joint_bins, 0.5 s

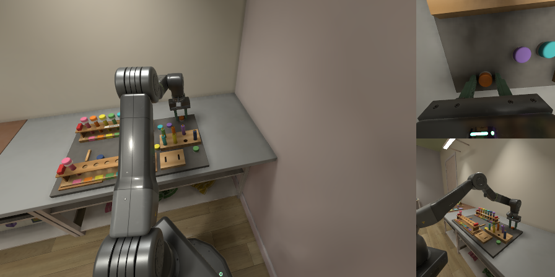R joints 43 66 42 0 72 -9, 528 -526 33, 0 0 -100, 56 83 0, 42. Torso joints 431. Base. Camera -113 -62 654, 47 -51 -72, -73 -68 0

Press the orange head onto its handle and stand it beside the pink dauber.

128 129 127 128 129 128 42 128 128 128 128
